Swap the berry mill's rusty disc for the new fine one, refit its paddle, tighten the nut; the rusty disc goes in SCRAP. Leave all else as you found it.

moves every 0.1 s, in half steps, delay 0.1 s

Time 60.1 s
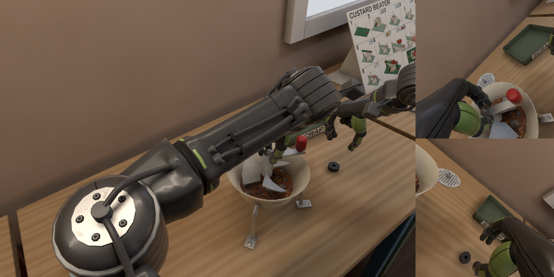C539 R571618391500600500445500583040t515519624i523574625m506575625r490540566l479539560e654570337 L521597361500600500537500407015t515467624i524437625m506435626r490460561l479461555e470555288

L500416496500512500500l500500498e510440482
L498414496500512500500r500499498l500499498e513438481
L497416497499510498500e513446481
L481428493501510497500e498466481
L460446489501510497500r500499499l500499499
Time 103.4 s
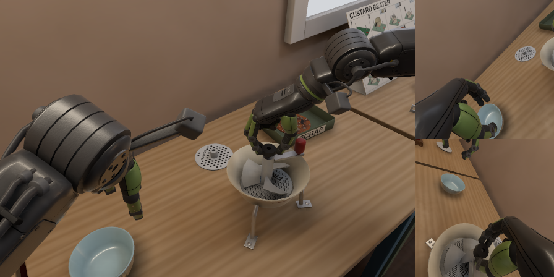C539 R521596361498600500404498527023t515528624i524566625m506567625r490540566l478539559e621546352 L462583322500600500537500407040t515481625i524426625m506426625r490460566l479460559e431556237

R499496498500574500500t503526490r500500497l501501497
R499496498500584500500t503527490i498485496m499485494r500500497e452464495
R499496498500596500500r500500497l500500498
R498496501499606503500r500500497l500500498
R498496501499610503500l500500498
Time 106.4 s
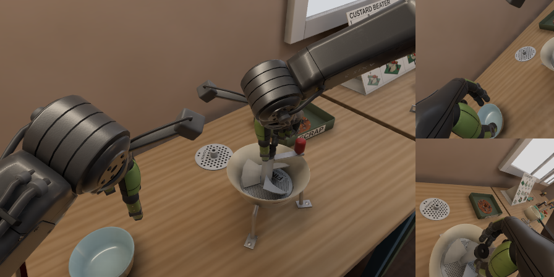C539 R520595361501600502526498597032t515523624i524570625m506570625r490540562l479539555e583523341 L462583322501600500537500407040t515481625i524426625m506426625r490460566l479460559e431556237

R506498499500392500500r500500502e611530527
R504498500500392500500r500500502l500500502
R504498500500400500500r500500502
R504500500500408500500r500500502l500500501
R503500501500412500500e559550513
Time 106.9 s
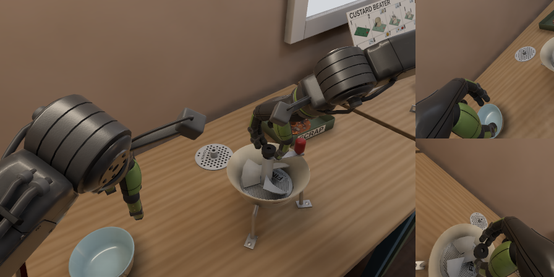C539 R521595361499600501433498574032t515523624i523570625m506570625r490540565l479539559e612532348 L462583322500600500537500407040t515481625i524426625m506426625r490460566l479460559e431556237

R501498502501416502500
R502498499501424502500e523570522
R502500499500450500500
R503500501
hold
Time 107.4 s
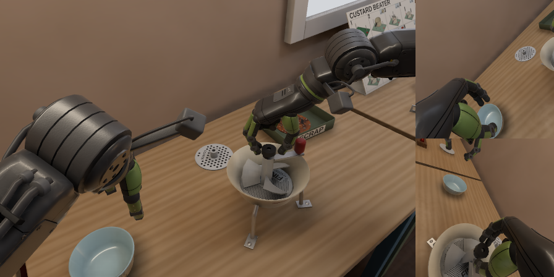C539 R521595361498600500402498520032t515523624i523570625m506570625r490540566l479539559e621547352 L462583322500600500537500407040t515481625i524426625m506426625r490460566l479460559e431556237

hold
hold
R501500497500502500500t500503500i500497500m500496500
R501500497500506500500t500510500i500489500m500489500
R501500497500520500500m500490500
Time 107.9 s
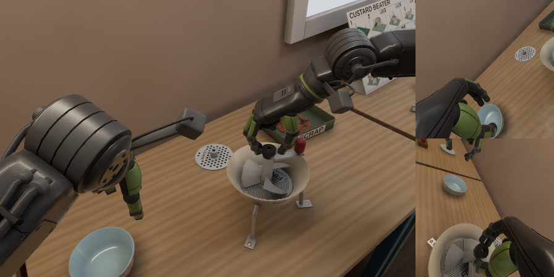C539 R521595361498600500402498521028t515525624i523568625m506568625r490540566l479539559e621548352 L462583322500600500537500407040t515481625i524426625m506426625r490460566l479460559e431556237

R501500497500538500500t500503499i500500499m500499498r500500499
R503500497500558500500t502514495i499497497m500495495r500500497l500501498
R504500498499574498500t504525490i498491496m499489494l501500497
R501498497500584500500t504525491i498488497m499486495r500500497l501501497e450470501
R499498498500596500500t503524491i498486496m499484494r500500497l501501498
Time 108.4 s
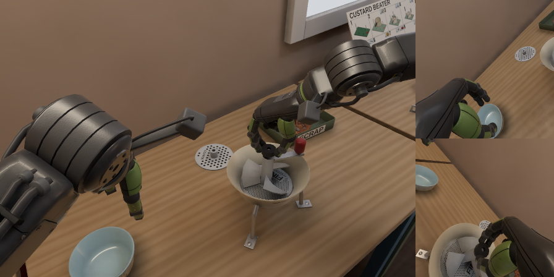C539 R521596361499600501424498565021t515531623i524567625m506567624r490540563l479539557e618541351 L462583322500600500537500407040t515481625i524426625m506426625r490460566l479460559e431556237

R498498501498606501500t503525491i498485496m500484494r500500497l500500498
R498498501498610501500r500500497l500500498
R499498498500610500500m500486495r500500497l500500498e389462478
R500498500500610500500e389466469
R500498500500610500500t503527490r500501498l500501498
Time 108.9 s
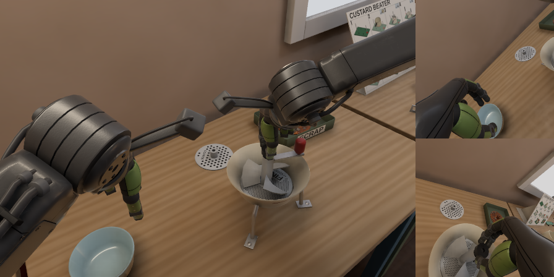C539 R520596361500600502515498599020t515530624i524564625m506565625r490540559l479540554e594531348 L462583322500600500537500407040t515481625i524426625m506426625r490460566l479460559e431556237

R500498500498612501500e406498476
R500498500498610501500e418506478
R500498500498610501500r499501499l500501499
R500498500499610503500
R503498501499610503500e452522491
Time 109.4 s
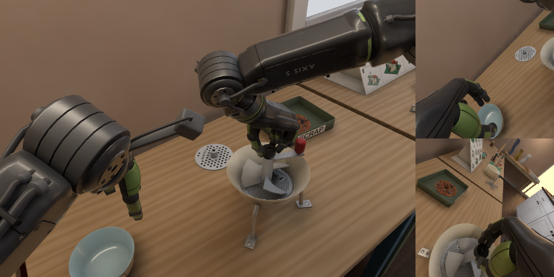C539 R520595361503600501593497536020t515530623i524565625m506566625r490541557l478541552e570531342 L462583322500600500537500407040t515481625i524426625m506426625r490460566l479460559e431556237

R500498500499592503500r500501499l500500499e461506482
R500498500501548502500
R500498500501514502500
hold
hold
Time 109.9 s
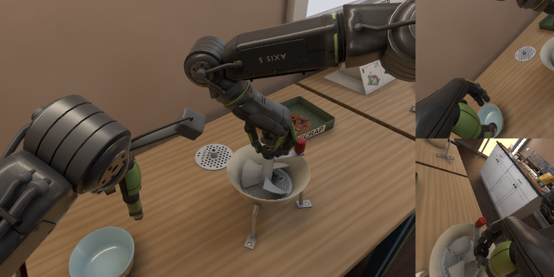C539 R520595361503600500599497484020t515530623i524565625m506566625r490542556l478542551e562534340 L462583322500600500537500407040t515481625i524426625m506426625r490460566l479460559e431556237

R502498499498496501500t502516495i498492498m500491497
R502498499498492501500t500503500i500499500m500498500
R502498499501478502500t500498500i500502500m500502500
R501500497501460502500t500497500i500504500m500504500
R501500497500430500500t500496500e520472491
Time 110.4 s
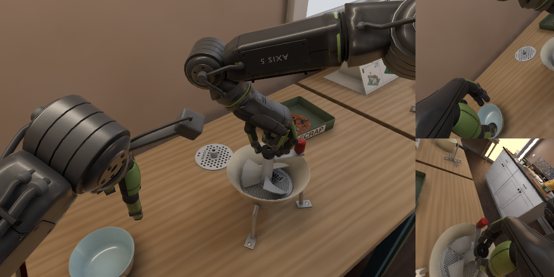C539 R520595361503600500600498496024t515528624i525567625m505568626r490542556l478542551e562533340 L462583322500600500537500407040t515481625i524426625m506426625r490460566l479460559e431556237

R504498498500404500500i500502500
R505496498500392500500r500499502l500499502
R504498498500390500500t500498500r500499504l500499503
R504498500502392499500l501497504e574478508
R504498500502392499500i499500500r500499506l501499505
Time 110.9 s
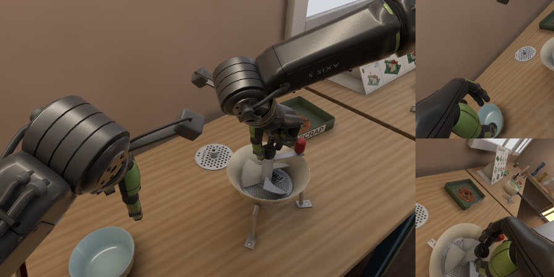C539 R520596361501600501562498578031t515524624i524570625m506570626r490541559l478541553e574525340 L462583322500600500537500407040t515481625i524426625m506426625r490460566l479460559e431556237

R504498498500392500500
R504498498500392500500r500499504l501500503e604514526
R505498498502392499500m501500499r500500502l500500502
R505498498502394499500r500500502 L502498499
R504500500500400500500l500500501
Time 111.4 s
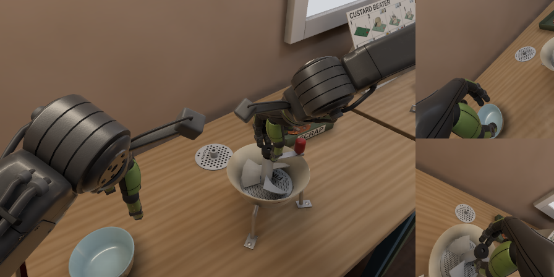C539 R520596361500600502464498593031t515524624i523570625m506570625r490540565l478539558e601527346 L462583322500600500537500407040t515481625i524426625m506426625r490460566l479460559e431556237

R504498500500406500500e579552515
R503498501500412500500
R503498501500420500500
R502500499500426500500e524560520
R500500500501448502500
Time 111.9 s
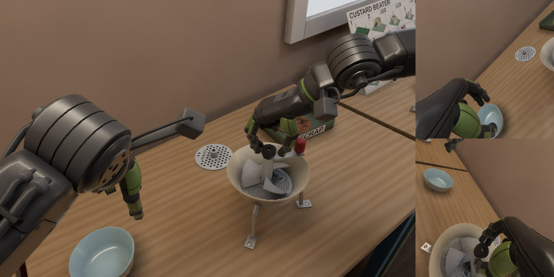C539 R521595361498600501406498535031t515524624i523570625m507570625r490540566l478539559e620541350 L462583322500600500537500407040t515481625i524426625m506426625r490460566l479460559e431556237

hold
hold
hold
hold
R502498499500502500500t500503500i500496500m500497500
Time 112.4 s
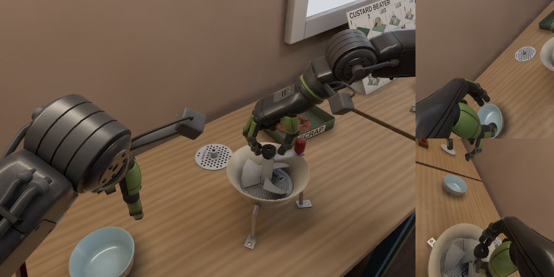C539 R521596361497600500402497520031t515524624i523570625m507570625r490540566l478539559e622547352 L462583322500600500537500407040t515481625i524426625m506426625r490460566l479460559e431556237

R502498499500506500500t500506500i500494500m500495500
R501496497500520500500t501508499i500496499m500497499r500500499
R501498497499538498500t502516495i499492497m499494497r500500497l501500498
R501498497499558498500t503525491i498487496m499489496
R501496497500572500500t504525491i498486496m499489496r500500497l501501497
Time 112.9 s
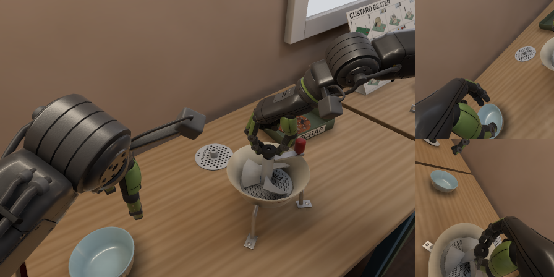C539 R521596361498600500409498541022t514530623i524567625m506567624r490540564l479539558e621544351 L462583322500600500537500407040t515481625i524426625m506426625r490460566l479460559e431556237

R499496498501584502500i498485495m500488496r500500497e453468497
R499496498500598500500t503517495i498488497m500492498l501500498
R497496499498606501500t503519494i498488497r500500497l500500498
R497496499499610503500t503517494l500500498
R500498500501610502500t504521493m500492497r500501497l500500498
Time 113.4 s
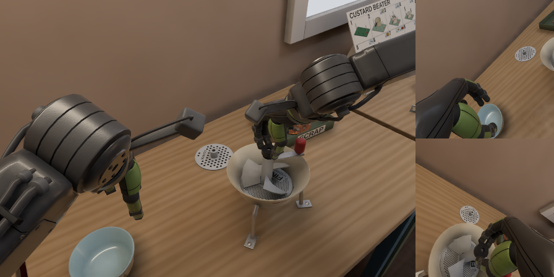C539 R520596361499600502473498596021t514530624i524566625m506565624r490540560l479540554e605534350 L462583322500600500537500407040t515481625i524426625m506426625r490460566l479460559e431556237

R500498500500610500500t504525491i498487496m500490496l500501498e390468470
R500498500498610501500t505528489i498485495m500489495r500501498l500501498
R500496500498610501500e408500476
R501496502498610501500r500501499l500501499
R501498502498612501500
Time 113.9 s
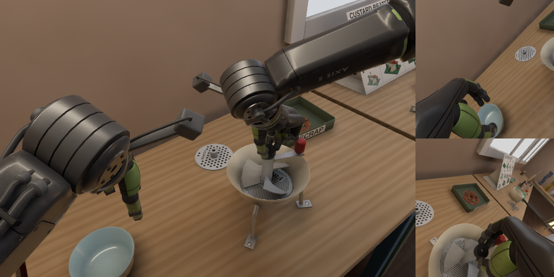C539 R520596361501600502562497578020t513530624i524565625m506565624r490541557l478541552e578528343 L462583322500600500537500407040t515481625i524426625m506426625r490460566l479460559e431556237

R501498502499612503500
R501498502499610503500t507527489r499501499e451520489
R501496502497592503500e461504482
R501496502499550503500
R503496501499516503500
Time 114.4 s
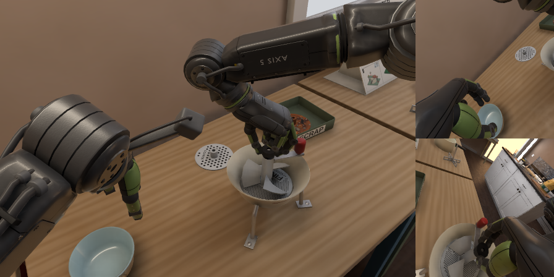C539 R520596361503600500599497487020t513530623i524566625m506565624r490542556l478542551e562534340 L462583322500600500537500407040t515481625i524426625m506426625r490460566l479460559e431556237

hold
Rt506525490i497486495m499489496r500501500
Rt504515496i498492498m500494498
R502496499500496500500t501502500i500498500m500499500r500500499
R502496499500488500500t500498500i501501500m501502500r500499500
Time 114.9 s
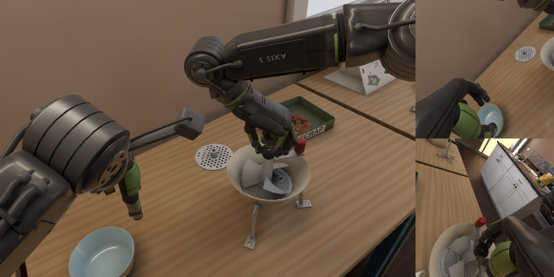C539 R520596361503600500599497485021t514530624i524566625m506565625r490543556l478542551e562534340 L462583322500600500537500407040t515481625i524426625m506426625r490460566l479460559e431556237

R502496499501474502500t500497500i500503500m500504500
R503498501501452502500t500497499i500503499
R502498499500422500500e525470493
R504498498499400498500i500501500
R505498496500392500500t500498501m500499500r500499502l500499502
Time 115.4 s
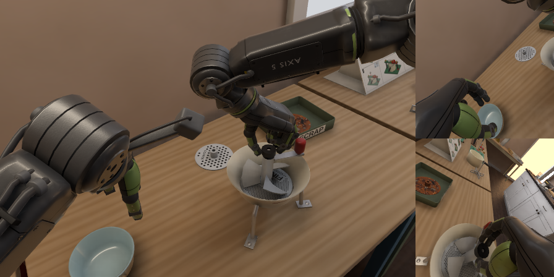C539 R520595362502600501595498532029t514526623i524570625m506570625r490542556l478542551e565530339 L462583322501600500537500407040t515481625i524426625m506426625r490460566l479460559e431556237

R505498498500392500500t501498501m501500500r500499504l501498503e569472506
R504498498502392499500m500501500l501497504
R504498498502392499500r500499506l501499505
R504498498500392500500i499500500
R504500498500392500500r500500504l500500503e606520525
